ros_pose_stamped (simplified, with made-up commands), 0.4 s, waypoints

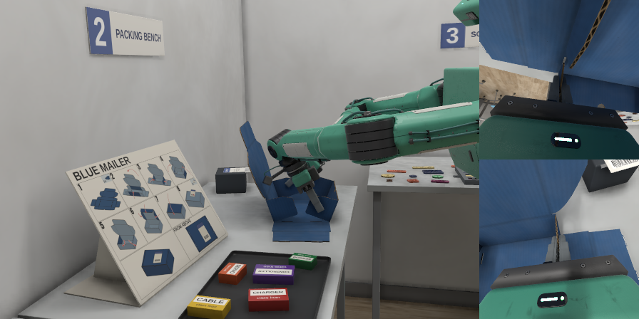R 625 -204 63, 72 -2 -69, -3 -100 0, 3. L 544 42 49, -47 0 -88, -1 -100 1, 2. Base. Camera 640 1388 449, 9 -98 -19, -100 -9 -4
right_pose: {position: {x: 0.6247, y: -0.2042, z: 0.0630}, orientation: {x: 0.920, y: -0.015, z: 0.393, w: 0.004}}
right_gripper: {position: 0.0030}
left_pose: {position: {x: 0.5438, y: 0.0424, z: 0.0493}, orientation: {x: 0.971, y: -0.007, z: -0.240, w: 0.002}}
left_gripper: {position: 0.0022}
base: {forward: 0.0000, left: 0.0000, turn_left: 0.000}

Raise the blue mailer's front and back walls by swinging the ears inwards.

right_pose: {position: {x: 0.6170, y: -0.2017, z: 0.0480}, orientation: {x: 0.924, y: -0.006, z: 0.381, w: 0.002}}
right_gripper: {position: 0.0001}
left_pose: {position: {x: 0.5603, y: 0.0411, z: 0.0263}, orientation: {x: 0.954, y: -0.003, z: -0.299, w: -0.001}}
left_gripper: {position: 0.0003}
base: {forward: -0.0003, left: 0.0000, turn_left: 0.000}
